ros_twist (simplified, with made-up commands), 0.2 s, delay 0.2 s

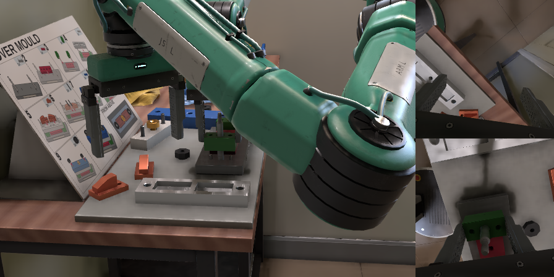R 384 256 932, 0 -1 -100, 96 28 0, 58. L 377 543 1025, 0 0 -100, 56 83 0, 110. Base. Camera -40 1187 1298, 41 -85 -34, -91 -42 -3

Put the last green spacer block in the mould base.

right_twist: {linear: {x: 0.000, y: 0.000, z: -0.040}, angular: {x: 0.03, y: 0.02, z: 0.00}}
right_gripper: {position: 0.047}
left_twist: {linear: {x: 0.000, y: 0.000, z: 0.000}, angular: {x: 0.00, y: 0.00, z: 0.00}}
left_gripper: {position: 0.110}
cmd_vel: {linear: {x: 0.000, y: 0.000}, angular: {z: 0.00}}
